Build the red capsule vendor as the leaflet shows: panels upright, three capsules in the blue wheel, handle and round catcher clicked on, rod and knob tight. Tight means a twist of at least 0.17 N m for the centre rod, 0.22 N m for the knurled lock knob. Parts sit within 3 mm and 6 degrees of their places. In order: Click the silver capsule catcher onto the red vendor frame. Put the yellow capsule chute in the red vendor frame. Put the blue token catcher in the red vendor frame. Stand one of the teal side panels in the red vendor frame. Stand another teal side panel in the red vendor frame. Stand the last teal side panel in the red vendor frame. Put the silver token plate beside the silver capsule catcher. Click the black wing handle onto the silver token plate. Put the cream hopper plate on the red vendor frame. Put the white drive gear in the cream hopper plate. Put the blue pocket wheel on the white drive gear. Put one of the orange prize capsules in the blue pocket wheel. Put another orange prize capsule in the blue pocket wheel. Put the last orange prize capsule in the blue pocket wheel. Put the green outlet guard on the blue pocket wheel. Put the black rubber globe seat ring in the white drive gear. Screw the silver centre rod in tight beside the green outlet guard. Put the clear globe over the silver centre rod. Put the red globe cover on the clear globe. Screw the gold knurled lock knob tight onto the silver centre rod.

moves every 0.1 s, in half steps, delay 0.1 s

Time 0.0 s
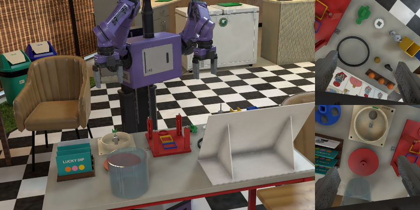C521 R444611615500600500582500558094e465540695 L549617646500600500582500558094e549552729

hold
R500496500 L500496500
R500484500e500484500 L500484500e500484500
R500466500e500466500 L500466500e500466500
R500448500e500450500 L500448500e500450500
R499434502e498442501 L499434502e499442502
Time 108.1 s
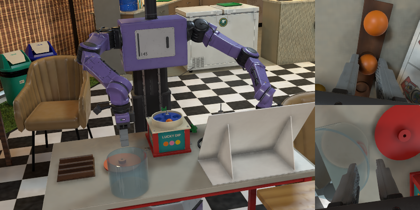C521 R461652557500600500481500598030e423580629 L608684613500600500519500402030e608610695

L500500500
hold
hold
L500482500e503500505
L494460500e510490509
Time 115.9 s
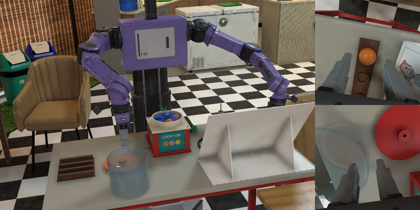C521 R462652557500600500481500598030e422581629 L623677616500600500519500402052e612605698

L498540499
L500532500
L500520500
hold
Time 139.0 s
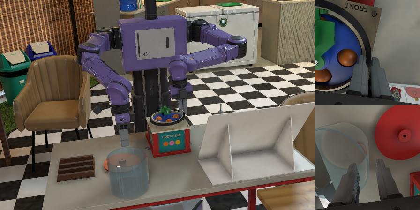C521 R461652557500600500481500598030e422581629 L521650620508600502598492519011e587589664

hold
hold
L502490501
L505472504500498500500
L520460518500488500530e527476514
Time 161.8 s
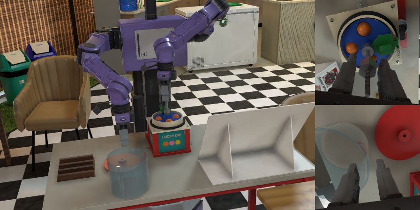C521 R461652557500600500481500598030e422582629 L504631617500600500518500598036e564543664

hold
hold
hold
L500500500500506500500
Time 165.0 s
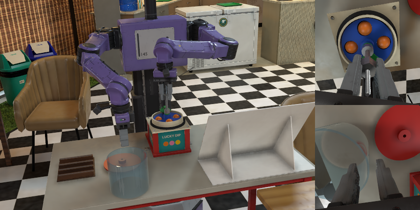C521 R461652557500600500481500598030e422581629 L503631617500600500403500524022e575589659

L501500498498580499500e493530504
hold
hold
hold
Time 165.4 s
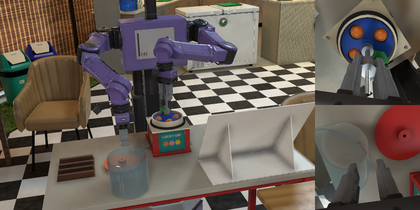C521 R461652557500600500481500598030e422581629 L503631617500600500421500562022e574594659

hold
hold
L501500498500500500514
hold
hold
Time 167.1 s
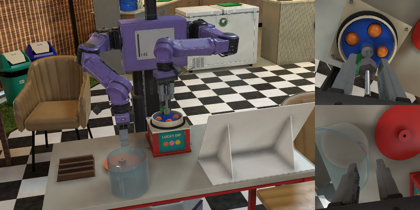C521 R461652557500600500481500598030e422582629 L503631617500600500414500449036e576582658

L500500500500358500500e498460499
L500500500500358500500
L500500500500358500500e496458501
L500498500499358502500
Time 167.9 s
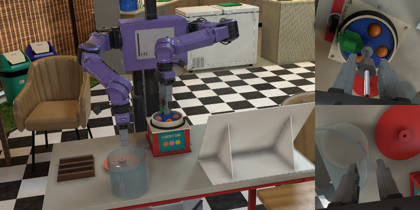C521 R462652557500600500481500598030e422581629 L504631617500600499549499413036e576567659

L500498500500358500500
L500498500499358502500e487452509
L500500500499358502500
L499500502499358502500e483454510
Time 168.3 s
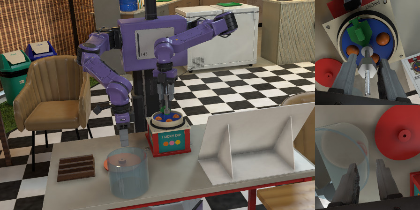C521 R461652557500600500481500598030e422581629 L503631617501600499596499472036e573559660

L502500501499358502500
L502498501500358500500e476452512
L500498500500358500500
L500498500500360500500e469452514
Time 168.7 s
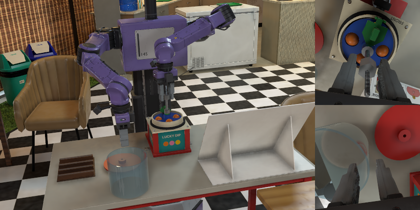C521 R461652557500600500481500598030e422581629 L503632617500600499588500547036e570551662

L500500500499370502500
L500500500499386502500
L500500500500420500500
hold
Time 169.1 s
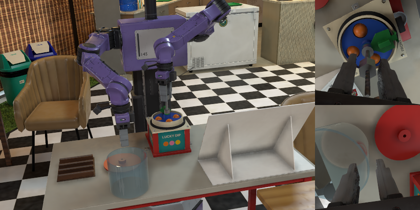C521 R461652557500600500481500598030e422581629 L503632617500600500535500594036e565544664

L500498500500482500500
L500498500500494500495
hold
L502500501500500500495
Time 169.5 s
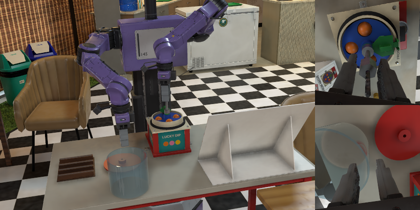C521 R461652557500600500481500598030e422581629 L503631617500600500515500599031e563542665

hold
L500500500500502500495
hold
L500500500500500500495
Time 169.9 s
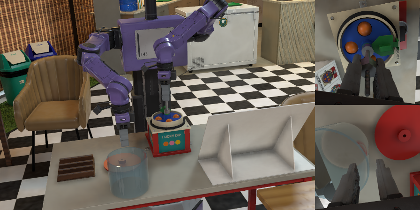C521 R461652557500600500481500598030e422581629 L504631617500600500515500599023e563541665

hold
L500500500500506500500
L500500500500534500500
L500500500500570500500
L500500500500606500500e530536488
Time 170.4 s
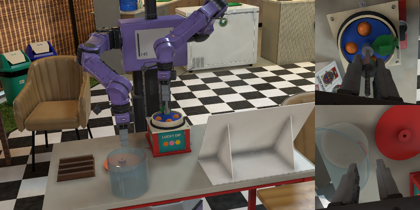C521 R461652557500600500481500598030e422581629 L504631617500600500520500598023e563542665

L500500500500630500500
L500500500500644500500e538554483
L500500500500650500500
L500500500500652500500e533558484
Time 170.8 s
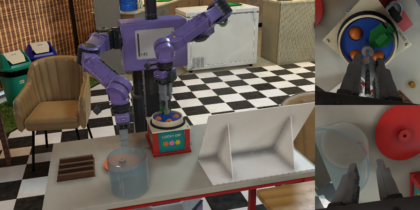C521 R461652556500600500481500598030e422581629 L503631617500600500574500567023e568548663

L500500500500652500500
L500500500500652500500e527562487
R499502502 L500500500501652498500
R499512502 L502500501501650498500e519560491
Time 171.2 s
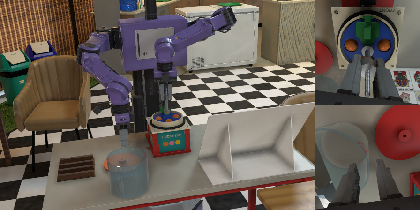C521 R461652556500600500481500598030e422581629 L503631617500600499600500491023e573556660

R501524502 L502500501501652498500
R501540502 L502500501501652498500e514556494
R501550502 L502500501501652498500
R500548500 L502500501500652500500e506554493
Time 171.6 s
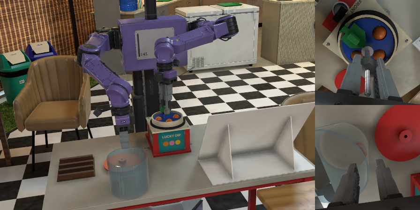C521 R461655557500600500481500598030e423583629 L503631617500600500560500420023e575565659

R500538500 L502502501500652500500
R500524500 L502502501500652500500e507558498
R502512501500500500495 L502502501500650500500
Re502506501 L502502501500640500500e501552498
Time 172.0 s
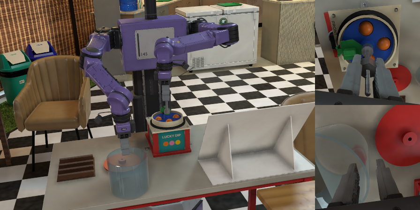C521 R461662557500600500481500598030e425586629 L503631617500600500482500402023e576573658

R502502501500500500495 L502502501500626500500
L502502501500608500500e496542499
R500500500500500500495 L502502499500594500500
L502502499500584500500
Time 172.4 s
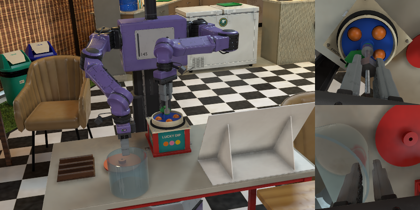C521 R462662557500600500481500598020e425587630 L503631617500600500422500438023e577580658

R500500500500500500495 L502502499500580500500
L502502499500578500500e498524501
R500500500500500500497 L502502501500574500500
L502502501500556500500
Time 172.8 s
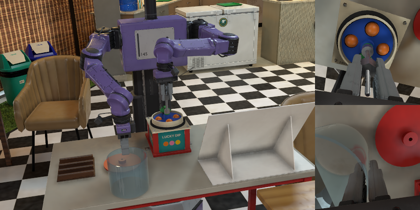C521 R461662557500600500481500598005e425587630 L503631617500600500402500482023e576585658

R500500500499500502497
L501502502500516500505
hold
R502500501500500500505
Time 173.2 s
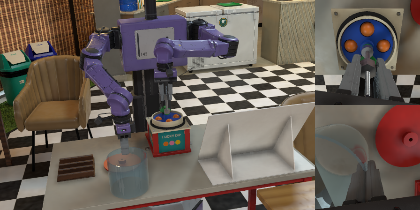C521 R461662557500600500481500598004e425587630 L503631617500600500400500500025e576586659

hold
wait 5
R504500501
hold
hold
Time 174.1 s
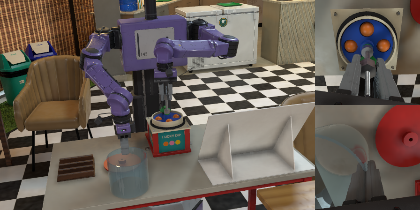C521 R461662557500600500481500598004e425587630 L503631617500600500400500501025e576586659

hold
hold
R502500501500500500490 L501500502501502498511
hold
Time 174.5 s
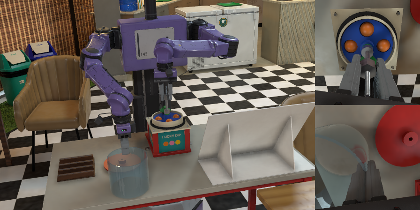C521 R462662557500600500481500598004e425587630 L503631617500600500400500501027e576586659

L499500502
hold
R500488500 L498490501e498502499
R500470500 L499470502
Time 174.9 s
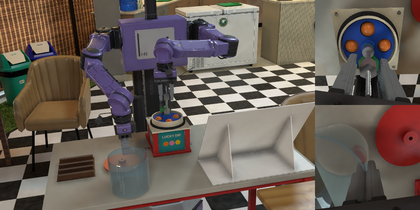C521 R462662557500600500481500598004e425587629 L504632617501600500400501502036e576586658

R506440510 L504438501499496502500
R515408529 L513402504499492502500
R524382548 L531392507500482500515
R530372562500500500500 L553406513500468500500e539432517
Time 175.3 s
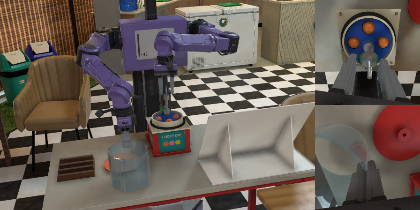C521 R463653559500600500481500598004e422583629 L505622617500600500400500499038e576582658

R536370572 L573440514500458500500e558454529
R539372577e456430517 L583476515500450500500e567478535
R542374580e464434519 L589506514502448501500e574492539
R542376582 L589526514502446501500e569502542
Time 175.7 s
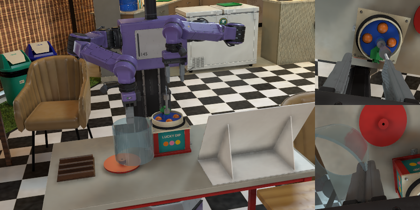C521 R468634570500600500482500598004e413570631 L515612619500600499403500477051e584573662

R542378586 L589540516502446501500e570512546
R544380589 L587550516500446500500e566520547
R545384591 L589560516501448498500e565526551
R547386592 L589564516501448498500e560530552
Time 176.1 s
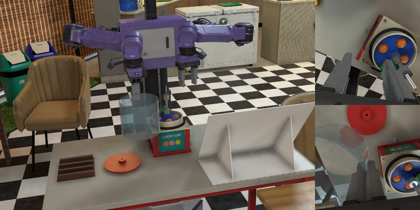C521 R475615583500600500481500598004e409560634 L529619621500600500413499450051e595574669

R548390596 L589570516500448500500
R549392599 L589574516500448500500
R552398606 L589580516500448500500
R554406611e519436530 L587582516500448500500
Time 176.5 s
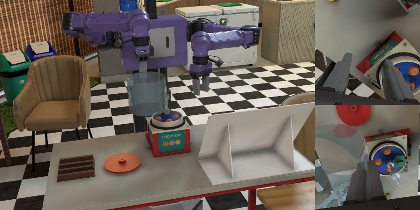C521 R482598598500600500482500598004e409549638 L543630623500600500431500427051e605579678

R557420615e521442529 L587584516500446500500
R561438623e525448528 L587590516500446500500
R561472623e525458522 L589592516500448500500
R559516618e526476509 L589596516501448498500
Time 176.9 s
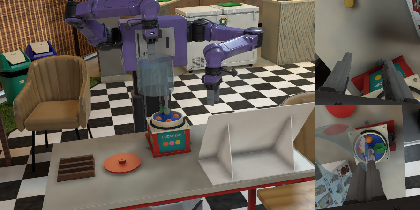C521 R491586616500600500482500598004e412539643 L557643626500600500455500411051e612584687

R551562601e524498494 L589600516501448498500
R539602577e520520481 L587606514500448500500
R525626553e519538470 L587612514500448500500
R514638533e515550467 L586618513500450500500
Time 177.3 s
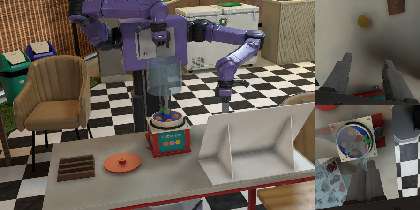C521 R499596631499600500481500598004e416537643 L571659628500600500482500402051e616588696

R509628521e513552468 L572610512500458500500
R505608512500500500500e511544474 L551594510498470499500
R502574507e507532481 L529568506498464499500
R499542502 L513540504499442498500
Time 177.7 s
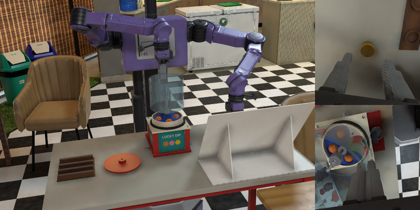C521 R501615634499600501481499598004e418545638 L582676630499600500505500400051e617593700

L504516501501412498500
L500504500500388500500e500500500
L500500500500372500500
L499500502500362500500
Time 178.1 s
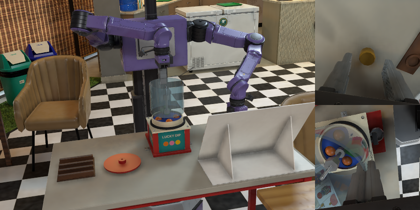C521 R500619634499600501481499598004e419547637 L583680630500600500549500413051e617594700

L500500500500358500500e500498500
R499498502498500499500 L500498500500358500500
R499498502 L500498500500358500500
L500498500500358500500e501496498
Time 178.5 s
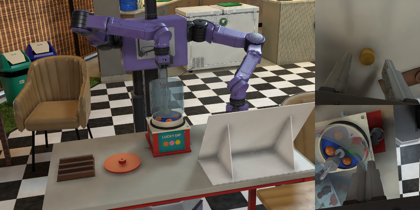C521 R501619635499600501481499598004e419547637 L583680630500600500596500472051e617594700

L499500502500358500500
L499500502500358500500e500500500
L499500502500358500500
L500500500500358500500
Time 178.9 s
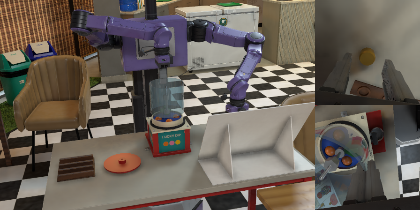C521 R501619635499600500481499598004e419547637 L583680630500600500588500547051e617593700

R500498500 L500500500500364500500e501496498
L500498500500374500500
L500498500500400500500
L500498500500438500500
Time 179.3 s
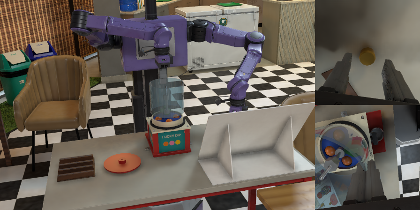C521 R501619635499600501481499598004e419547637 L583680630500600500535500594051e617592699

hold
hold
hold
hold
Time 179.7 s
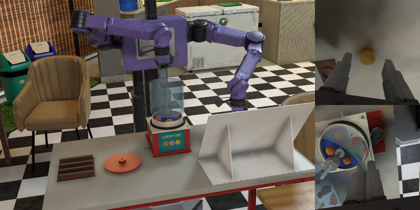C521 R501619635499600500481499598004e419547637 L583680630500600500516500599051e617592699

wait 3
R498498499
hold
hold
R498498499
hold
hold
R498506501498500499500
R495516503
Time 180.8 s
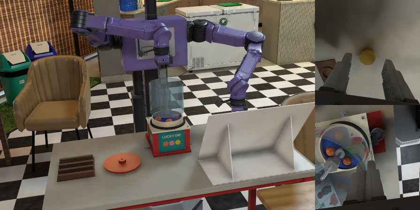C521 R500619634499600500481499598004e418547637 L583680630500600500516500599051e617592699

R495522503
R496526501
R498536499
R500546500499500498500
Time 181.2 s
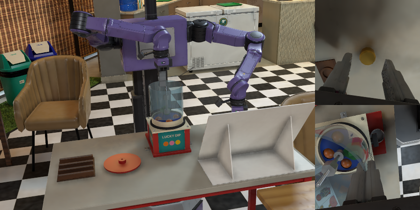C521 R500623635499600500481500598004e418549636 L583680630500600500516500599051e617592699

R500544500
R500536500
R500520500498500499500
L499500502
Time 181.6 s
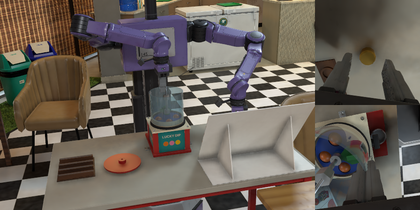C521 R500629634500600500481500598004e419551635 L583680630500600500516500599051e617592699

hold
hold
hold
hold
R498498499500500500516
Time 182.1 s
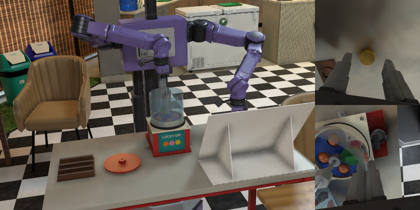C521 R500630635500600500481500598004e419552635 L583680630500600500516500599051e617592699

Re499506498
R500500500 Le499506502
hold
R500490500
